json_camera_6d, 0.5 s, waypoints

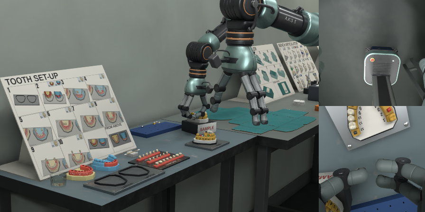R 121 45 1857, -7 98 17, -79 5 -60, 9, tips 0 -13 129, 12 13 131, -12 12 131. L 169 13 1173, -2 98 19, -56 -17 81, 126, tips 0 75 145, 12 -74 147, -12 -74 147. Base. Camera 1293, 2 -98 -19
{"right": {"position": [0.121, 0.045, 1.857], "rotation": [0.604, 0.179, -0.777, -0.794, 0.054, -0.605], "gripper": 0.009, "thumb": [0.000, -0.013, 0.129], "index": [0.012, 0.013, 0.131], "middle": [-0.012, 0.012, 0.131]}, "left": {"position": [0.169, 0.013, 1.173], "rotation": [-0.826, 0.092, -0.556, -0.564, -0.169, 0.809], "gripper": 0.126, "thumb": [0.000, 0.075, 0.145], "index": [0.012, -0.074, 0.147], "middle": [-0.012, -0.074, 0.147]}, "base": [0.000, 0.000, 0.000]}

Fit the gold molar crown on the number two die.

{"right": {"position": [-0.008, 0.027, 2.017], "rotation": [0.486, 0.182, -0.855, -0.874, 0.068, -0.482], "gripper": 0.009, "thumb": [0.000, -0.013, 0.129], "index": [0.012, 0.013, 0.130], "middle": [-0.012, 0.012, 0.131]}, "left": {"position": [0.169, 0.013, 1.173], "rotation": [-0.826, 0.091, -0.556, -0.564, -0.169, 0.809], "gripper": 0.126, "thumb": [0.000, 0.075, 0.145], "index": [0.012, -0.074, 0.147], "middle": [-0.012, -0.074, 0.147]}, "base": [0.000, 0.000, 0.000]}
